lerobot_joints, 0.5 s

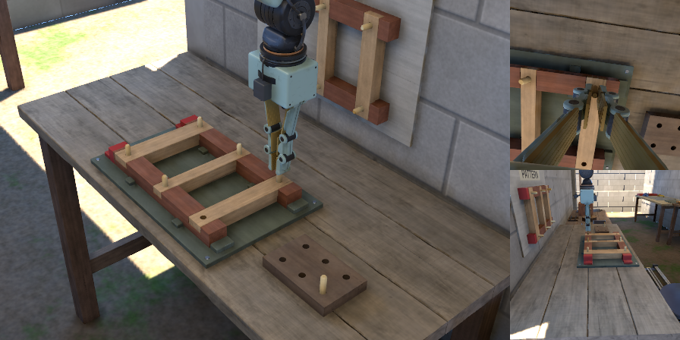R joints 2 49 95 0 37 -3, 860 -33 900, 0 0 -100, 0 -100 0, 10. Torso joints 164. Camera 74 -920 1693, 52 64 -57, 78 -63 0
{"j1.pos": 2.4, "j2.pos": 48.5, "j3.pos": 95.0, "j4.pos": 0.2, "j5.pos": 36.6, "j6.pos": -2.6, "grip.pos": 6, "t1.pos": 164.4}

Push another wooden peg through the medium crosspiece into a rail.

{"j1.pos": 2.3, "j2.pos": 50.1, "j3.pos": 95.3, "j4.pos": 0.2, "j5.pos": 34.7, "j6.pos": -2.5, "grip.pos": 0, "t1.pos": 164.4}
